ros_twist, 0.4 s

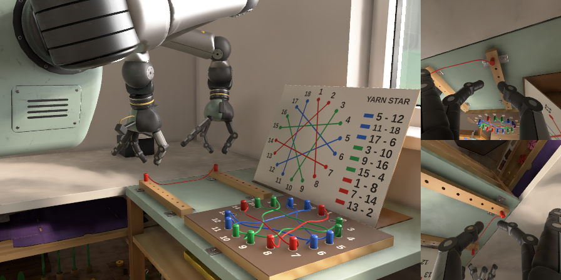R 389 152 95, 21 16 -97, -38 92 7, 24, tips 0 -22 145, 23 101 131, 0 19 146, -23 102 129. L 617 138 95, -21 -19 -96, 85 -53 -8, 24, tips 0 21 145, 23 -102 129, 0 -20 147, -23 -102 129. Base. Camera -129 -716 313, 63 76 -17, 77 -64 0

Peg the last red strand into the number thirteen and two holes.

right_twist: {linear: {x: 0.019, y: 0.098, z: -0.060}, angular: {x: 0.00, y: 0.00, z: -0.28}}
right_gripper: {position: 0.024}
right_thumb: {thumb_x: 0.000, thumb_y: 0.000, thumb_z: 0.000}
right_index: {index_x: 0.000, index_y: 0.000, index_z: 0.000}
right_middle: {middle_x: 0.000, middle_y: 0.000, middle_z: 0.000}
right_ring: {ring_x: 0.000, ring_y: 0.000, ring_z: 0.000}
left_twist: {linear: {x: 0.016, y: 0.043, z: -0.060}, angular: {x: 0.00, y: 0.00, z: -0.15}}
left_gripper: {position: 0.024}
left_thumb: {thumb_x: 0.000, thumb_y: 0.000, thumb_z: 0.000}
left_index: {index_x: 0.000, index_y: 0.000, index_z: 0.000}
left_middle: {middle_x: 0.000, middle_y: 0.000, middle_z: 0.000}
left_ring: {ring_x: 0.000, ring_y: 0.000, ring_z: 0.000}
cmd_vel: {linear: {x: 0.000, y: 0.000}, angular: {z: 0.000}}
